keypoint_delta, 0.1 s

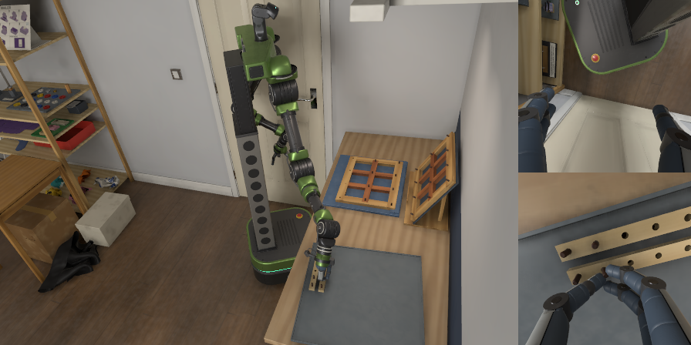R 97 1381 1045, 0 100 0, 45 0 89, 0, tips 0 -7 145, 12 10 147, -12 5 145. L -40 1521 2087, 7 100 -2, -96 7 27, 126, tips 0 75 145, 12 -74 147, -12 -74 147. Base. Camera 2205, -8 60 80, 99 13 0

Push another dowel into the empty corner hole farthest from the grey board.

R500487500t500507497i500492497m500498499 L500500500
